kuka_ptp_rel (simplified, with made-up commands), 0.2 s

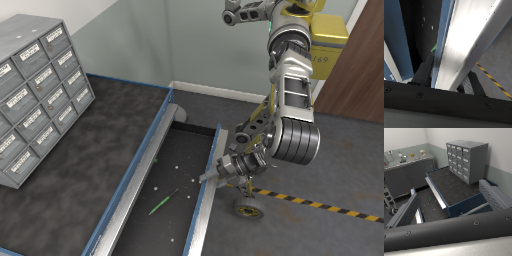R joints 59 28 2 131 -90 87 7, 354 -100 557, 41 90 -16, 91 -40 10, 110. L joints 22 93 -109 126 -50 -72 -138, 219 458 59, 75 37 -55, -59 0 -81, 51. Torso joints 435. Camera 164 859 793, 18 -64 -74, -96 -27 0

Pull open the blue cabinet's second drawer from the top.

R: PTP_REL {A1 -0.03, A2 -0.01, A3 -0.01, A4 -0.05, A5 -0.02, A6 -0.01, A7 -0.06}
L: PTP_REL {A1 -4.35, A2 -0.16, A3 -3.99, A4 -0.23, A5 -5.97, A6 -5.22, A7 4.60}
L: GRIP(41.2)
